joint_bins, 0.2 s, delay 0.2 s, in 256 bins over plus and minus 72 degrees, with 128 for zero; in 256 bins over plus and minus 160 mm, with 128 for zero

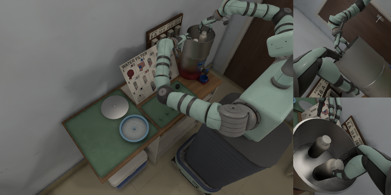R joints 76 77 -63 99 112 -68 23, 527 -264 1128, -2 -3 -100, 82 57 -3, 20, tips 15 22 104, 18 57 105, 4 52 104. L joints 69 26 -45 71 131 -58 -39, 534 -85 1126, 3 -58 -81, -3 81 -58, 81, tips 13 10 103, 18 -89 104, 3 -91 105. Torso joints 323. Base. Camera 31 680 1870, 41 -37 -83, -67 -75 0

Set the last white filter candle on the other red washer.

128 128 128 128 128 128 128 17 128 128 128 128 128 128 128 128 128 128 128 128 128 128 128 128 254 128 128 128 128 128 128 128 128 128 128 128 128 128
